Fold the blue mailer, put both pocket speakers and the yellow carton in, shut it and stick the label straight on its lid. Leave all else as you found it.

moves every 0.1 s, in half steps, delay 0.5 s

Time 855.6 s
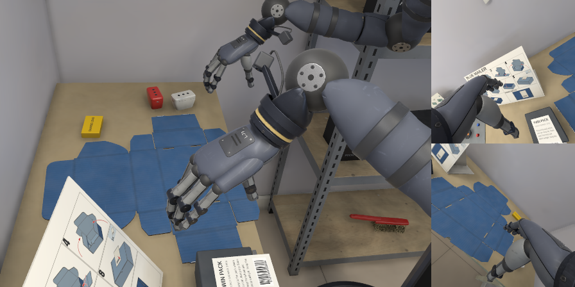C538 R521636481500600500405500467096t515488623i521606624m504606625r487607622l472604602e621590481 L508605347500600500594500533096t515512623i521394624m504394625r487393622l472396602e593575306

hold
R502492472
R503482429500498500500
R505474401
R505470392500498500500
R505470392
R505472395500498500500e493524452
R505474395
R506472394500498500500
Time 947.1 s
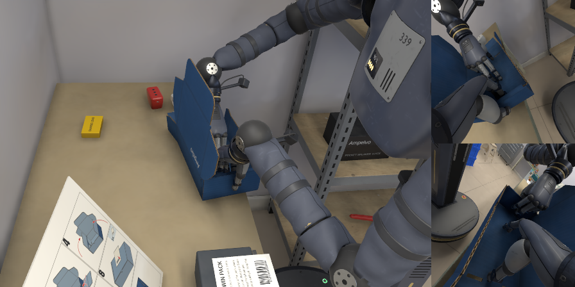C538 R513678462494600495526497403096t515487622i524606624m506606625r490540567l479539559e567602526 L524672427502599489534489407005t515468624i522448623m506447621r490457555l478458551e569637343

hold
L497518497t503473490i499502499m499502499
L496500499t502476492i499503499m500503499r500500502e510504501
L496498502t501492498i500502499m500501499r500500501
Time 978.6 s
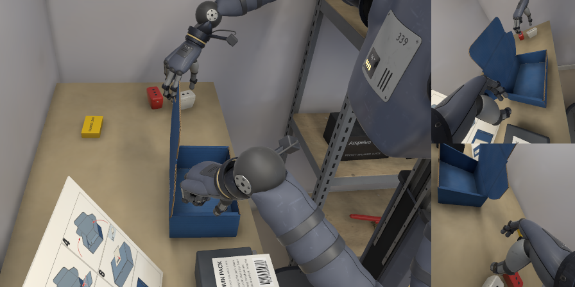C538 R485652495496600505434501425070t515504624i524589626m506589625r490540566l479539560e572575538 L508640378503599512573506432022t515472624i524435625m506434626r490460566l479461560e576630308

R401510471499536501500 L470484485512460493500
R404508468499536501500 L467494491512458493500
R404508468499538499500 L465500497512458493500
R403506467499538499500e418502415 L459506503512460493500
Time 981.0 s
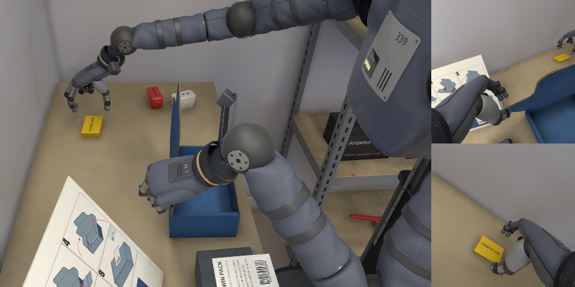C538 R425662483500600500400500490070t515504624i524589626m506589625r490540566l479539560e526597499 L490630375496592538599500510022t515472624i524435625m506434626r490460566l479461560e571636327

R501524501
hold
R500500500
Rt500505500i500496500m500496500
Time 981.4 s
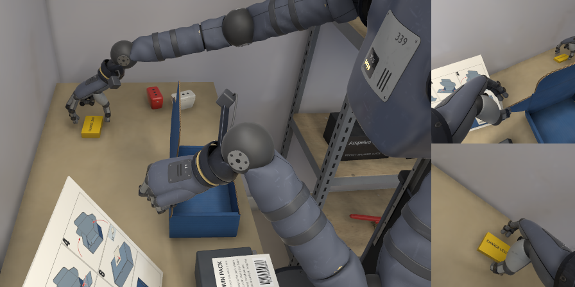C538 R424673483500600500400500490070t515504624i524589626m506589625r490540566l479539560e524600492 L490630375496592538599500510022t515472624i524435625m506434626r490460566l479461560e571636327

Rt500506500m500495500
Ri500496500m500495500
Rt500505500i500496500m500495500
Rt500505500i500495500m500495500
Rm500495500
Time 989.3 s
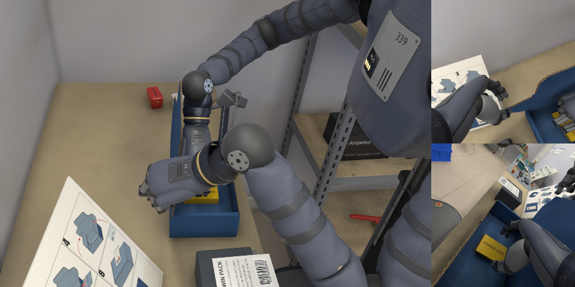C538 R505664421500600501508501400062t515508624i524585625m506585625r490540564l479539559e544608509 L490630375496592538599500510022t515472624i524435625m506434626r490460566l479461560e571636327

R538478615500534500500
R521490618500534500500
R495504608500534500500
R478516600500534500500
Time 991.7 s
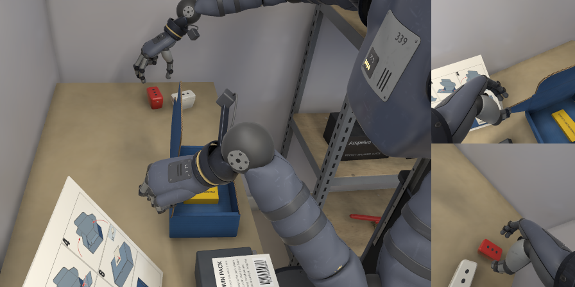C538 R465656522500600501406500465064t515507624i524586625m506586625r490540566l479539559e563583534 L490630375496592538599500510022t515472624i524435625m506434626r490460566l479461560e571636327

hold
R497520503500496500500
R493542507500494500500
R495552506
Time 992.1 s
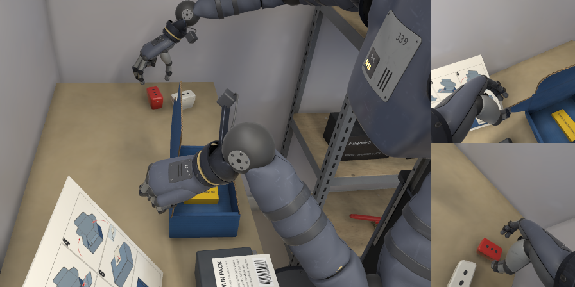C538 R465658522500600502406500466064t515507624i524586625m506586625r490540566l479539559e562584533 L490630375496592538599500510022t515472624i524435625m506434626r490460566l479461560e571636327

R497548503
R500546500
R501540499
R501526499
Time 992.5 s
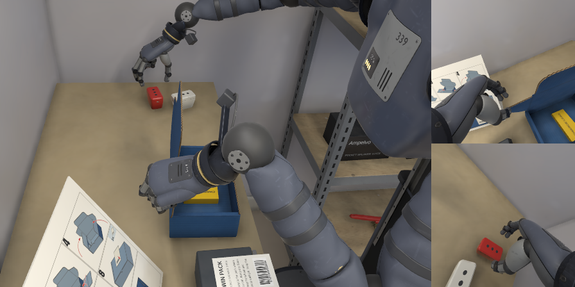C538 R465661522500600501407500464064t515507624i524586625m506586625r490540566l479539559e561585533 L490630375496592538599500510022t515472624i524435625m506434626r490460566l479461560e571636327

hold
hold
Rt500504500i500495500m500496500
Rt500505500m500495500
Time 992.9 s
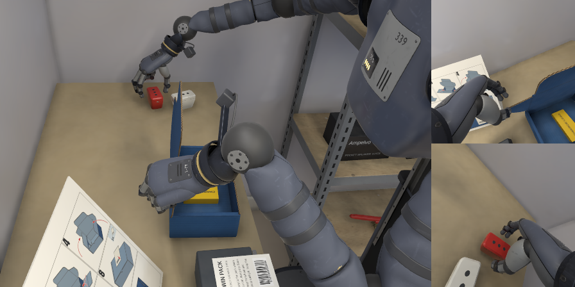C538 R464671523500600501407500463064t515507624i524586625m506586625r490540566l479539559e559592529 L490630375496592538599500510022t515472624i524435625m506434626r490460566l479461560e571636327

Rt500505500i500495500m500495500
Rt500505500i500495500m500495500
Rt500504500i500495500m500495500
Rt500504500i500495500m500495500
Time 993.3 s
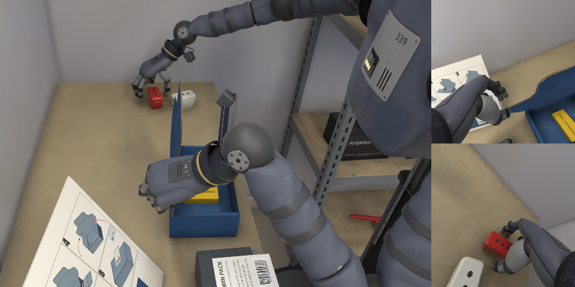C538 R464673523500600501407500463064t515508624i524586625m506586625r490540566l479539559e558594527 L490630375496592538599500510022t515472624i524435625m506434626r490460566l479461560e571636327

Rt500504500i500495500m500495500
Rt500504500i500495500m500495500
Rt500504500i500495500m500495500
Rt500504500i500495500m500495500
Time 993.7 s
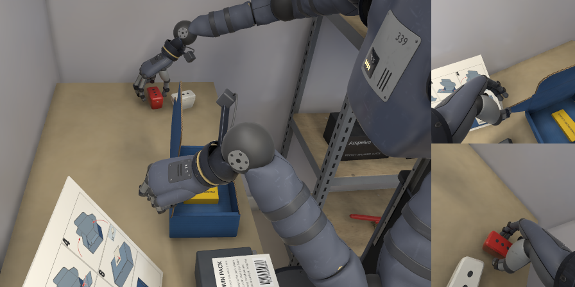C538 R464673523500600502407500463051t515513624i524579625m506580625r490540566l479539559e558594527 L490630375496592538599500510022t515472624i524435625m506434626r490460566l479461560e571636327

Rt500504500i500495500m500495500
Rt500499500i500498500m500495500
Rt501508499i499497500m500497499r500500499
Rt501518496i499494498m500494497r500500497l500500498
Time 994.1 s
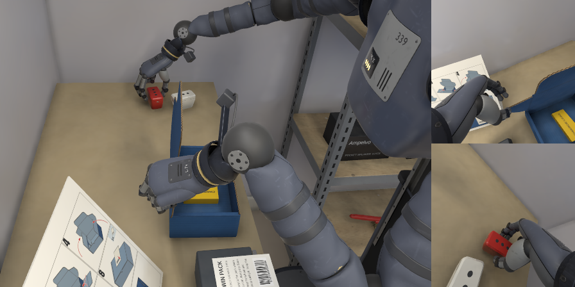C538 R464673523500600502407500463041t515518624i524573625m506573625r490540566l479539559e558594527 L490630375496592538599500510022t515472624i524435625m506434626r490460566l479461560e571636327

Rt502526493i499490497m499491496
Rt502523494r500500497l501500497
Rt502523494i499488497m499488496r500500497
Rm500488496l501501497
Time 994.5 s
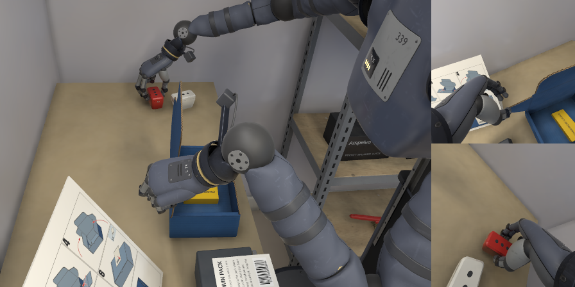C538 R464673523500600502407500463037t515518625i524570626m506569626r490540566l479539559e558594527 L490630375496592538599500510022t515472624i524435625m506434626r490460566l479461560e571636327

Rr500500497
R500492500
R500462500r500500497l500500498
R501434499500498500500
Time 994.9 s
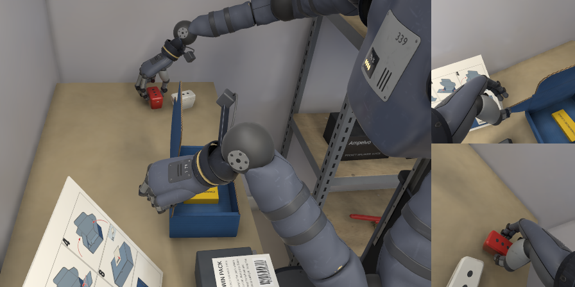C538 R464673523500600502407500463034t515521624i524570625m506570625r490540563l479539557e558594527 L490630375496592538599500510022t515472624i524435625m506434626r490460566l479461560e571636327

R508436491500492500500
R521458481500486500500r499501498l500501498
R547476453500478500500
R571484427500472500500
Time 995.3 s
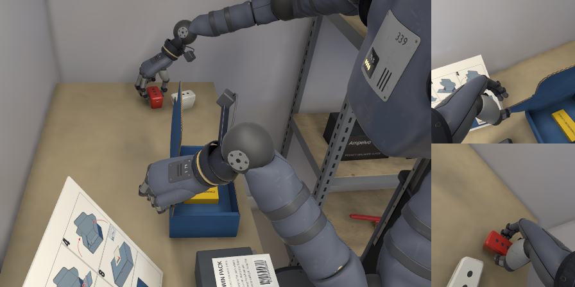C538 R464672523500600502407500463034t515521624i524570625m506570625r491540560l479540554e558594528 L490630375496592538599500510022t515472624i524435625m506434626r490460566l479461560e571636327

R582486409500470500500e543452527
R582484401499470499500r500502499l500501499
R572482403499470499500
R560478406499470499500
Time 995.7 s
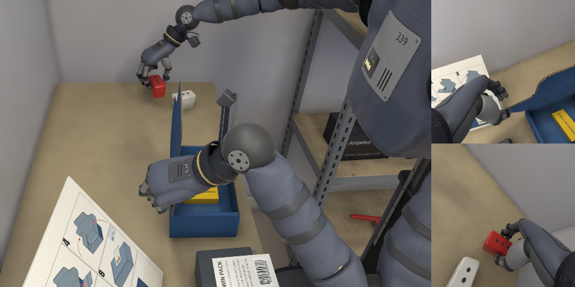C538 R467661520499600502410500456034t515521624i524570625m506570625r490541557l479540552e562587532 L490630375496592538599500510022t515472624i524435625m506434626r490460566l479461560e571636327

R553472408499470499500
R553470408499470499500
R553468405499470499500
R552466403499472499500
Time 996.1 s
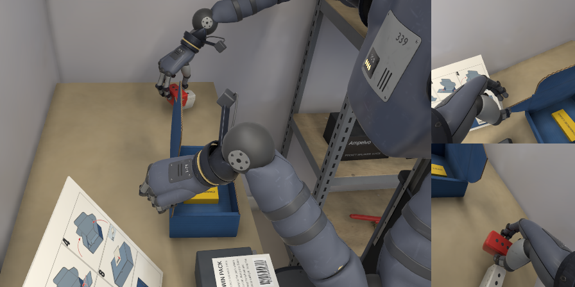C538 R484657501499600502422500438034t515521624i524570625m507570625r490542556l478541551e570578537 L490630375496592538599500510022t515472624i524435625m506434626r490460566l479461560e571636327

R549466404500472500500
R548468405500470500500
R544474407499470499500
R539480405497470500500
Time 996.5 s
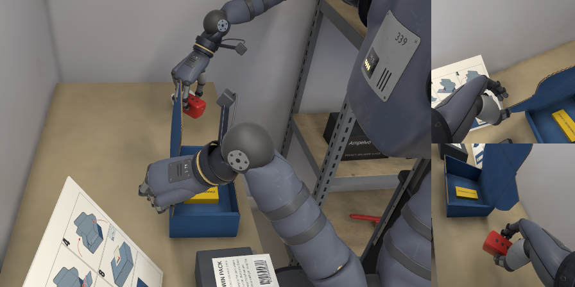C538 R496652481499600502438501422034t515521624i524570625m507570625r490543556l478542550e573574539 L490630375496592538599500510022t515472624i524435625m506434626r490460566l479461560e571636327

R535488404500470500500
R526494401500470500500e443558461
R508504389499472499500
R490512376499472499500
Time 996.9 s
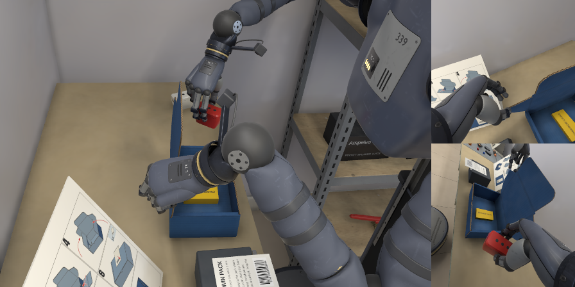C538 R507645460499600502456501410034t515521624i524570625m507570625r490543556l478542550e570577538 L490630375496592538599500510022t515472624i524435625m506434626r490460566l479461560e571636327

R474518372499470499500
R466522381500470500500
R471526410500472500500
R480528443499476501500
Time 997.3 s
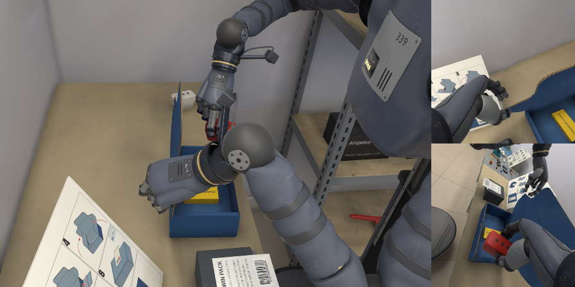C538 R513643439498600501477500403034t515521624i524570625m507570625r490543556l478542550e561588531 L490630375496592538599500510022t515472624i524435625m506434626r490460566l479461560e571636327

R491534475499486501500
R498544493
R501554501
R501562501
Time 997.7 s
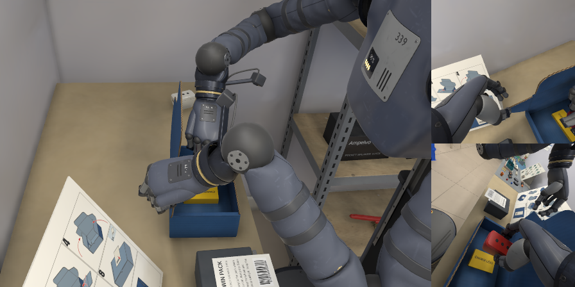C538 R508647413499600501499501400034t515521624i524570625m507570625r490543556l478542550e542604511 L490630375496592538599500510022t515472624i524435625m506434626r490460566l479461560e571636327

R500572500
R500572500
R500550500
R501526501
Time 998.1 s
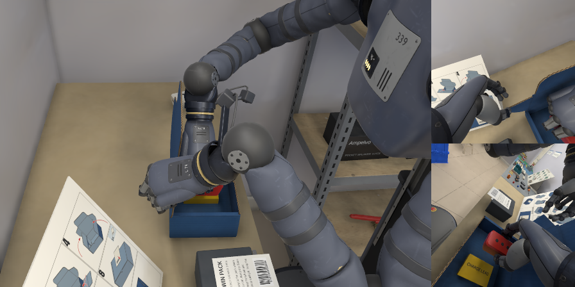C538 R506656408499600500508500400034t515521624i524570625m507570625r490543556l478542550e537608502 L490630375496592538599500510022t515472624i524435625m506434626r490460566l479461560e571636327

R500508500
hold
hold
Rt500512498i499494499m500494499
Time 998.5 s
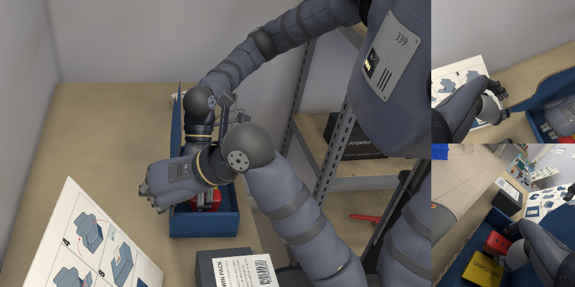C538 R506671408499600500508500400034t515521624i524570625m507570625r490543556l478542550e541613500 L490630375496592538599500510022t515472624i524435625m506434626r490460566l479461560e571636327

Rt500499500i500499500m500499500
Rt500498500i500502500m500501500
Rt500498500i500503500m500503500
Rt500498500i500504500m500504500
Rt500494500i500508500m500509500r500499502l500499501
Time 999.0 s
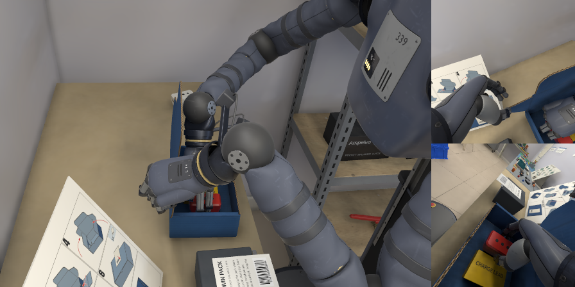C538 R506672408498600500508500400034t515521624i524570625m507570625r490543556l478542550e542614499 L490630375496592538599500510022t515472624i524435625m506434626r490460566l479461560e571636327

Rt500495500m500507500r500498506l501498505
Rt500497500r500499504l500499504
Rr500497504l501498504
Rr500499505l500499504
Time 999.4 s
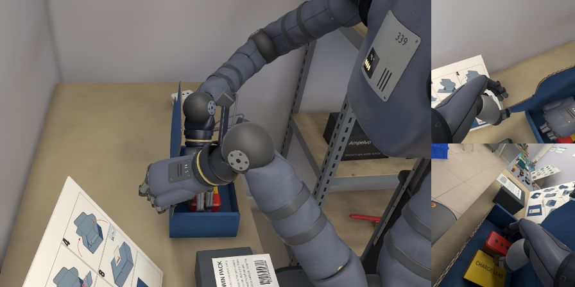C538 R506672408498600500508500400038t515518624i524572625m507571626r490543556l478542550e542614499 L490630375496592538599500510022t515472624i524435625m506434626r490460566l479461560e571636327

R500472500l501499504
R500422500l500500504
R499398501r500500502
R500410500r500500501
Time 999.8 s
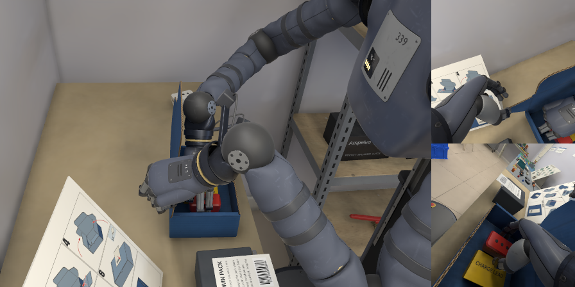C538 R506672408498600500508500400051t515514624i524579625m507579626r490541560l478540554e542614499 L490630375496592538599500510022t515472624i524435625m506434626r490460566l479461560e571636327

R503438506500498500500t500494500i500507500m500507500
R508468515503496500500
R517490549503494500500
R529504592503490500500
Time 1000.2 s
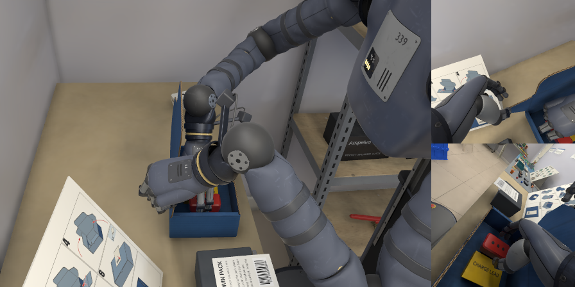C538 R506665408498600500507500400051t515514624i524579625m507580626r490540565l479539559e540612501 L490630375496592538599500510022t515472624i524435625m506434626r490460566l479461560e571636327

R531504619504488501500
R523492622504486501500
R510478619504486501500
R501470619506486500500
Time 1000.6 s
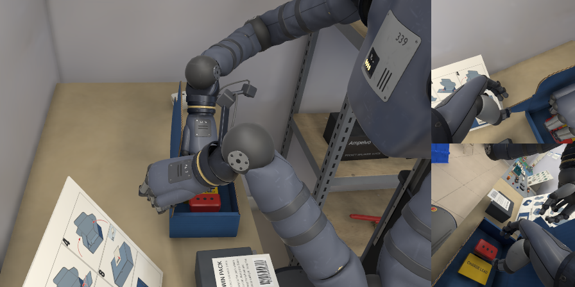C538 R506651410498600501509501400060t515510624i524584625m507585626r490540566l478539560e538607503 L490630375496592538599500510022t515472624i524435625m506434626r490460566l479461560e571636327

R496466619506486500500
R490466619506488500500
R484470619507488501500
R478476617507488501500
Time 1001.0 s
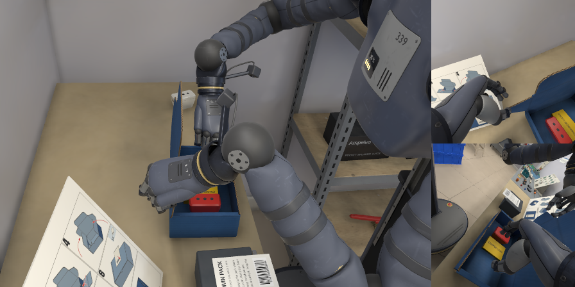C538 R512650432496600503517504402063t515508624i524586625m507586626r490540566l478539560e549599520 L490630375496592538599500510022t515472624i524435625m506434626r490460566l479461560e571636327

R473486611506486500500e519460518
R466498610504486501500
R463510607506486503500
R461520606507488501500
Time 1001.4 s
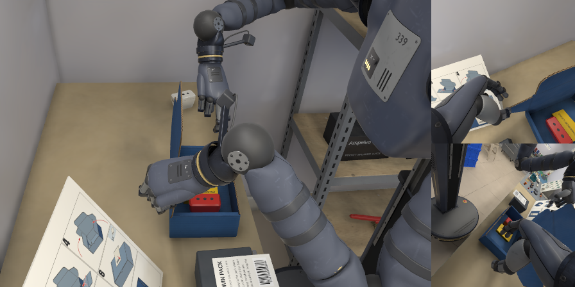C538 R511643458495600506527507404064t515508624i524586625m507586626r490540566l478539560e559585532 L490630375496592538599500510022t515472624i524435625m506434626r490460566l479461560e571636327

R458530606507488501500
R455540603504486501500
R451548602506486503500
R447556601507486501500
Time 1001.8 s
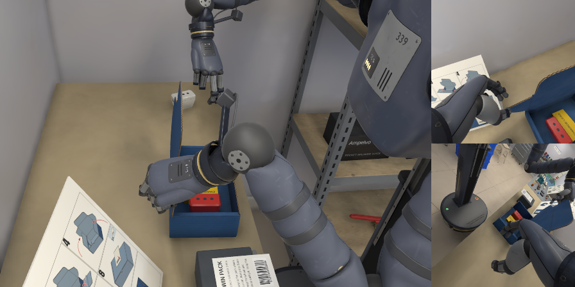C538 R505640483493599509536511407064t515508624i524586625m507586626r490540566l478539560e564576536 L490630375496592538599500510022t515472624i524435625m506434626r490460566l479461560e571636327

R457552578507490501500
R477538536
R493522507
hold
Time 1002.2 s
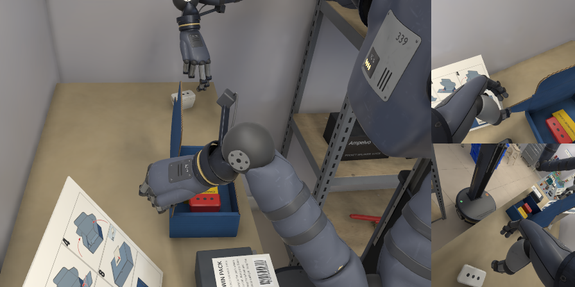C538 R496646506491599511544514411064t515508624i524586625m507586626r490540566l478539560e561579534 L490630375496592538599500510022t515472624i524435625m506434626r490460566l479461560e571636327

hold
hold
hold
hold
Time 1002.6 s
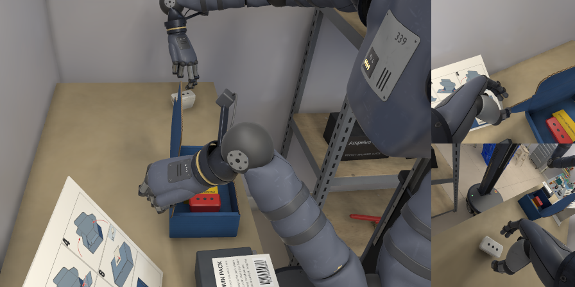C538 R488656522490599513550517415064t515508624i524586625m507587626r490540566l478539560e552585529 L490630375496592538599500510022t515472624i524435625m506434626r490460566l479461560e571636327

R501522496
R501542493
R501550493
R500548497
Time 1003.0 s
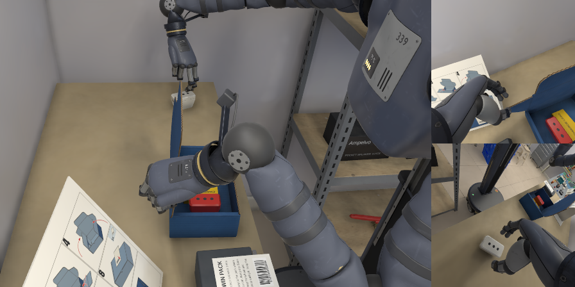C538 R488657522489598514550518415064t515508624i524586625m507587626r490540566l478539560e552586528 L490630375496592538599500510022t515472624i524435625m506434626r490460566l479461560e571636327

R500546500
R500542500
R501526499
hold
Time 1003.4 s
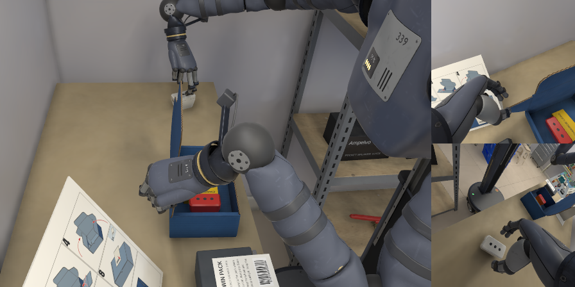C538 R488661521490598514550518415064t515508624i524586625m507587626r490540566l478539560e551588527 L490630375496592538599500510022t515472624i524435625m506434626r490460566l479461560e571636327

hold
Rt500506500i500496500m500496500
Ri500495500m500495500
Rt500506500i500495500m500495500
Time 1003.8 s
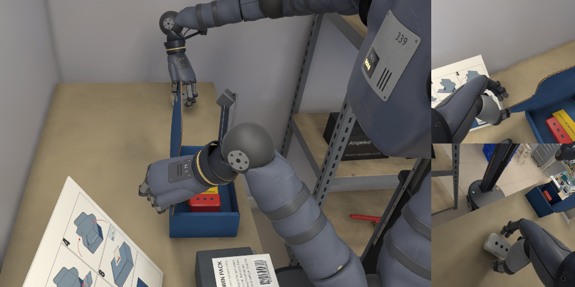C538 R488671521490598514550518415064t515508624i524586625m507587626r490540566l478539560e549592524 L490630375496592538599500510022t515472624i524435625m506434626r490460566l479461560e571636327

Rt500505500i500495500m500495500
Ri500495500m500494500
Rt500504500i500495500
Rt500503500i500495500m500494500
